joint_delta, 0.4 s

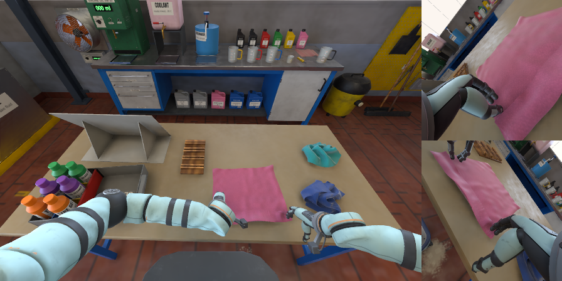R joints 3 79 -49 132 36 -56 72, 254 -304 887, -17 -5 -98, 95 25 -18, 69, tips 12 -2 105, 18 80 105, 3 80 105. L joints 46 15 -85 101 42 -109 133, 331 -37 866, 0 0 -100, -100 0 0, 13, tips 13 -26 105, 17 -52 106, 4 -52 105. Torso joints 372. Base. Head 0 45. Camera 84 -2 1505, 69 0 -72, 0 -100 0

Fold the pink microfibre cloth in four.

R502491509500497485518491t501504500i499496500m500498500 L500500500500500500500501t500500500m500500500 B500500500
